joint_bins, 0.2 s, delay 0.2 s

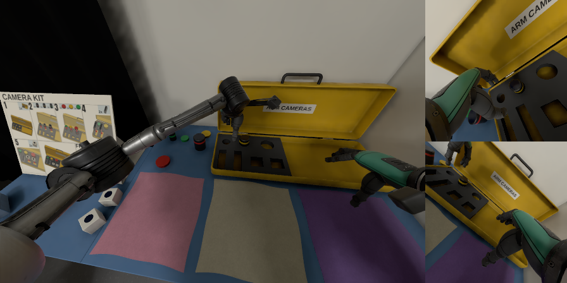R joints 2 29 24 144 42 -85 5, 438 -287 868, 21 5 -98, 96 15 21, 96, tips 15 -12 123, 21 106 124, 4 106 125, -13 107 122, -28 104 102. L joints 81 17 -64 89 34 -89 59, 618 -2 863, 1 1 -100, -100 0 -1, 67, tips 15 -6 124, 23 -88 126, 6 -88 125, -10 -40 66, -22 -39 59. Torso joints 163. Base. Head 8 30. Camera 190 13 1208, 72 12 -69, 14 -99 -3

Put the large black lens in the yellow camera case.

128 128 128 128 128 128 128 255 128 128 128 128 128 128 128 128 128 128 128 128 128 128 128 124 147 134 140 134 131 121 181 128 128 128 128 128 128 128 128 128 128 128 128 128 128 128 128 128 128 128 128 128
